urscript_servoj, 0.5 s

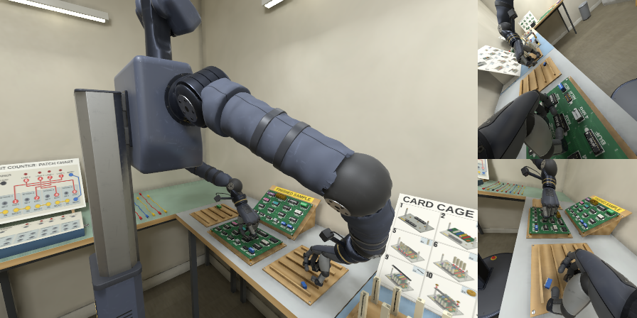R joints 29 63 -71 77 128 -51 -74, 353 -322 34, -37 21 -91, 50 87 0, 17, tips 17 25 107, 17 69 108, 6 44 75, -10 40 66, -21 39 60. L joints 38 27 -85 92 61 -40 -31, 358 -20 22, 0 0 -100, 0 100 0, 15, tips 17 -26 107, 17 -66 108, 6 -45 63, -10 -43 56, -22 -42 51. Torso joints 861. Base. Camera -169 -650 506, 60 78 -18, 79 -61 0
servoj([0.5053, 1.0941, -1.2334, 1.3431, 2.2291, -0.8928, -1.2869]) # right
rq_move(211) # right
set_thumb([0.017, 0.025, 0.107]) # right
set_index([0.017, 0.069, 0.108]) # right
set_middle([0.006, 0.044, 0.075]) # right
set_ring([-0.010, 0.040, 0.066]) # right
set_little([-0.021, 0.039, 0.060]) # right
servoj([0.6623, 0.4660, -1.4778, 1.5993, 1.0581, -0.7053, -0.5388]) # left
rq_move(215) # left
set_thumb([0.017, -0.026, 0.107]) # left
set_index([0.017, -0.066, 0.108]) # left
set_middle([0.006, -0.045, 0.063]) # left
set_ring([-0.010, -0.043, 0.056]) # left
set_little([-0.022, -0.042, 0.051]) # left
set_torso([0.861])
set_base([0.000, 0.000, 0.0000])

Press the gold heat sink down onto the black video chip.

servoj([0.5006, 1.0756, -1.2326, 1.3166, 2.2274, -0.8972, -1.3002]) # right
set_thumb([0.017, 0.025, 0.106]) # right
set_index([0.017, 0.068, 0.107]) # right
set_middle([0.006, 0.044, 0.074]) # right
set_little([-0.021, 0.039, 0.059]) # right
rq_move(255) # left
set_thumb([0.016, -0.031, 0.104]) # left
set_index([0.018, -0.059, 0.105]) # left
set_little([-0.021, -0.042, 0.051]) # left
set_base([0.000, 0.000, -0.0002])
